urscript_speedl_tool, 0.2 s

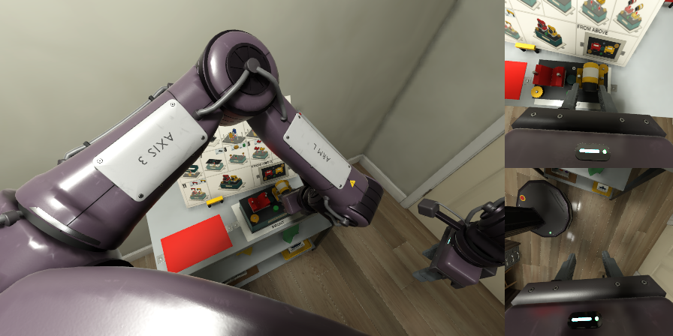R 371 500 111, 0 100 0, 69 0 73, 50. L 106 575 325, -25 82 52, 90 0 44, 36. Base. Head 17 53. Camera 691, 0 80 60, 100 0 0

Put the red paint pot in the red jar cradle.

speedl(in_tool([0.000, 0.000, 0.000, 0.00, 0.00, 0.00]), a=5) # right
rq_move(139) # right
speedl(in_tool([0.097, -0.059, -0.075, -0.04, -0.07, -0.20]), a=5) # left
rq_move(152) # left
set_base([0.000, 0.000, 0.00])
set_head([0.00, 0.00])
